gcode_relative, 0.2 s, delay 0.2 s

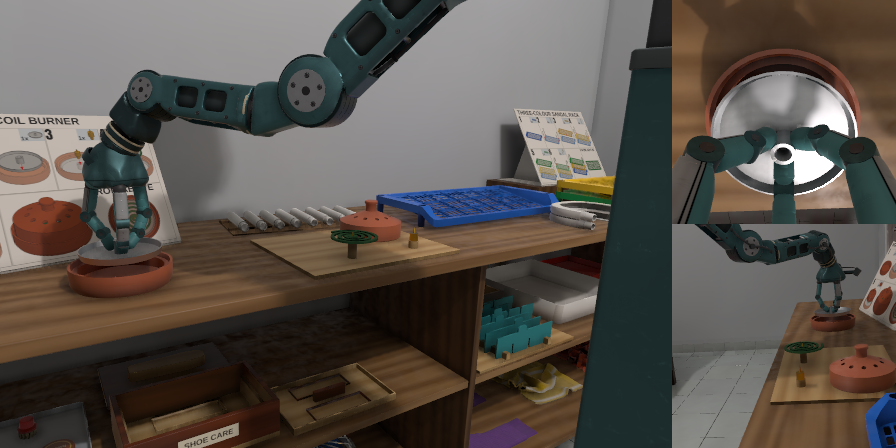R 599 244 68, 0 0 -100, -75 -66 0, 15, tips 0 -16 152, 13 8 152, -14 8 152. Camera -159 572 274, 65 -73 -22, -74 -67 3

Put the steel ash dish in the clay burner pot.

G91 G1 X-0.2 Y0.5 Z-6.8 A0.6 B0.5 C0.0 S0.2
